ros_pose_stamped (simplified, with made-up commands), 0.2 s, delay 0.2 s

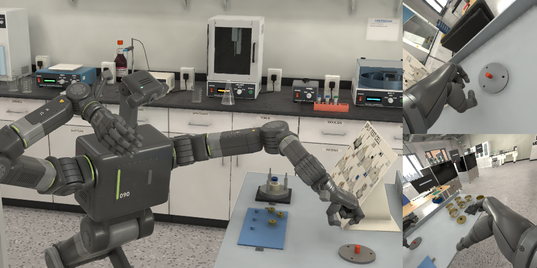R 369 -139 372, 52 63 -58, 82 -56 13, 96, tips 15 -12 123, 21 106 124, 4 106 125, -13 107 122, -28 104 102. L 627 417 74, -8 16 -98, -57 -82 -8, 11, tips 17 -29 106, 18 -66 107, 6 -43 74, -10 -40 66, -21 -39 60. Base. Camera 1574 -838 819, -76 57 -29, 60 80 1
right_pose: {position: {x: 0.3689, y: -0.1391, z: 0.3724}, orientation: {x: -0.772, y: -0.440, z: -0.429, w: 0.163}}
right_gripper: {position: 0.0960}
right_thumb: {thumb_x: 0.0149, thumb_y: -0.0120, thumb_z: 0.1231}
right_index: {index_x: 0.0211, index_y: 0.1056, index_z: 0.1242}
right_middle: {middle_x: 0.0039, middle_y: 0.1063, middle_z: 0.1253}
right_ring: {ring_x: -0.0126, ring_y: 0.1067, ring_z: 0.1216}
right_little: {little_x: -0.0282, little_y: 0.1044, little_z: 0.1022}
left_pose: {position: {x: 0.6271, y: 0.4175, z: 0.0738}, orientation: {x: -0.951, y: 0.295, z: 0.063, w: 0.064}}
left_gripper: {position: 0.0110}
left_thumb: {thumb_x: 0.0172, thumb_y: -0.0286, thumb_z: 0.1061}
left_index: {index_x: 0.0176, index_y: -0.0657, index_z: 0.1074}
left_middle: {middle_x: 0.0063, middle_y: -0.0434, middle_z: 0.0742}
left_ring: {ring_x: -0.0100, ring_y: -0.0401, ring_z: 0.0662}
left_little: {little_x: -0.0213, little_y: -0.0390, little_z: 0.0599}
base: {forward: 0.0000, left: 0.0000, turn_left: 0.000}

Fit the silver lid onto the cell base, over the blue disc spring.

right_pose: {position: {x: 0.3693, y: -0.1393, z: 0.3724}, orientation: {x: -0.772, y: -0.441, z: -0.429, w: 0.163}}
left_pose: {position: {x: 0.6726, y: 0.4181, z: 0.0530}, orientation: {x: -0.984, y: 0.178, z: 0.009, w: 0.009}}
left_gripper: {position: 0.0113}
left_thumb: {thumb_x: 0.0172, thumb_y: -0.0285, thumb_z: 0.1060}
left_index: {index_x: 0.0176, index_y: -0.0656, index_z: 0.1073}
left_middle: {middle_x: 0.0056, middle_y: -0.0435, middle_z: 0.0739}
left_ring: {ring_x: -0.0100, ring_y: -0.0401, ring_z: 0.0668}
left_little: {little_x: -0.0210, little_y: -0.0391, little_z: 0.0604}
